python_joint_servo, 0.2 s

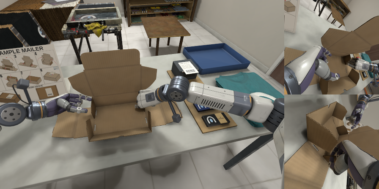R joints 56 51 -71 112 65 -44 -40, 540 -114 37, 51 -1 -86, 3 100 0, 0, tips 18 40 105, 19 54 107, 6 45 62, -10 43 56, -22 42 51. L joints 50 63 -63 109 105 -29 55, 522 127 127, -16 -93 -32, -94 5 33, 49, tips 15 -3 125, 15 -91 125, 6 -44 74, -10 -40 66, -21 -39 59. Torso joints 640. Base. Head -12 46. Camera 126 -16 553, 68 -14 -72, -21 -98 0
right.servo_j([0.978, 0.885, -1.236, 1.951, 1.129, -0.761, -0.699])
right.gripper.move(0.000)
right.move_thumb(0.018, 0.040, 0.105)
right.move_index(0.019, 0.054, 0.107)
right.move_middle(0.006, 0.045, 0.062)
right.move_ring(-0.010, 0.043, 0.056)
right.move_little(-0.022, 0.042, 0.051)
left.servo_j([0.868, 1.106, -1.105, 1.908, 1.840, -0.504, 0.955])
left.gripper.move(0.049)
left.move_thumb(0.015, -0.003, 0.125)
left.move_index(0.015, -0.091, 0.125)
left.move_middle(0.006, -0.044, 0.074)
left.move_ring(-0.010, -0.040, 0.066)
left.move_little(-0.021, -0.039, 0.059)
torso.move(0.640)
base.move(0.000, 0.000, 0.000)
head.move(-0.209, 0.803)

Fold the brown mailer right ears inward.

right.servo_j([0.973, 0.878, -1.243, 1.932, 1.133, -0.758, -0.709])
right.move_thumb(0.022, 0.060, 0.092)
right.move_index(0.024, 0.035, 0.091)
right.move_ring(-0.011, 0.043, 0.055)
right.move_little(-0.022, 0.042, 0.050)
left.servo_j([0.832, 1.082, -1.103, 1.866, 1.865, -0.480, 0.940])
left.move_thumb(0.015, -0.003, 0.124)
left.move_ring(-0.010, -0.041, 0.066)
